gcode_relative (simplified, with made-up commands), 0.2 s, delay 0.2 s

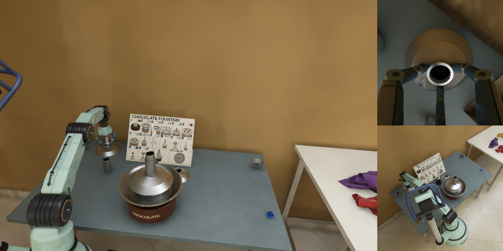R 679 95 45, 5 0 -100, 2 -100 0, 56, tips 0 -37 147, 31 18 146, -30 18 146. Base. Camera -596 -556 913, 88 7 -47, 10 -99 4

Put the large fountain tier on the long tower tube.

G91 G1 X-1.1 Y-0.2 Z-0.3 A0.0 B0.0 C0.0 S54.8
